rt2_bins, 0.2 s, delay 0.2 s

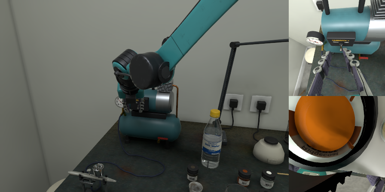R 592 -177 362, 0 0 -100, 0 -100 0, 116. L 520 714 195, 62 16 -77, 25 -97 0, 36. Camera -148 483 490, 91 26 -33, 26 -96 -2

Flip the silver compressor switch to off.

0 128 128 128 128 128 128 0 113 122 124 127 128 131 177
